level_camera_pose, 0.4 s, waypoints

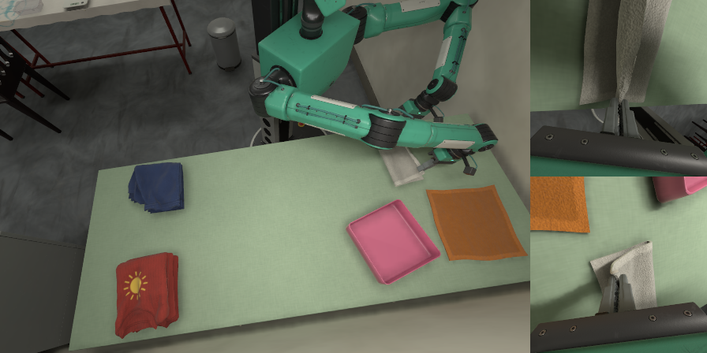R 569 887 411, -42 90 -8, -89 -43 -17, 4. L 510 885 622, -42 91 -8, -89 -42 -17, 4. Base. Camera 947, -6 91 40, 100 6 0
R642722353458590492411457483004 L627721405458591492411458483004 B500500500

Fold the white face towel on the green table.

R646727354453588490414452483001 L631726406453588491414452483001
